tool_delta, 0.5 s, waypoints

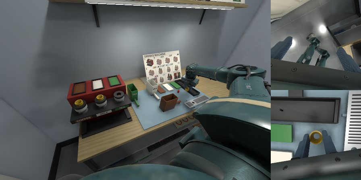R 437 461 616, 28 94 21, 61 0 -79, 31. L -505 180 -52, 1 100 1, 27 -1 96, 110. Base. Head -34 38. Camera 530, 0 62 79, 100 0 0

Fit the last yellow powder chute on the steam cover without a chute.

R370460362516499458469 L500500500 B500500500 E501500
